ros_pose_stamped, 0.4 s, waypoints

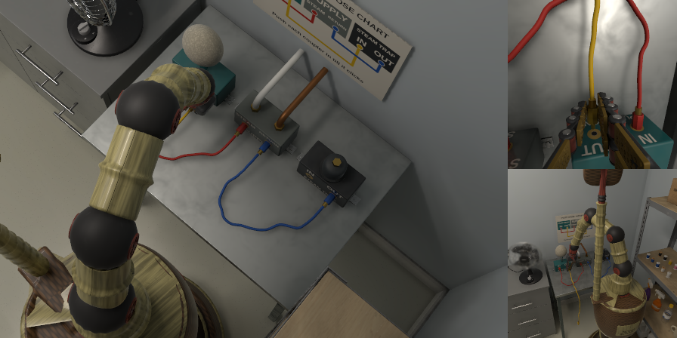R 529 304 875, 10 20 -98, -13 97 19, 17. Camera 88 -275 2681, 23 18 -96, 73 -69 5
pose: {position: {x: 0.5288, y: 0.3044, z: 0.8753}, orientation: {x: -0.061, y: 0.992, z: 0.098, w: 0.054}}
gripper: {position: 0.0171}

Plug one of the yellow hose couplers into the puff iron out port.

pose: {position: {x: 0.5372, y: 0.3067, z: 0.8765}, orientation: {x: -0.065, y: 0.992, z: 0.097, w: 0.053}}
gripper: {position: 0.0001}
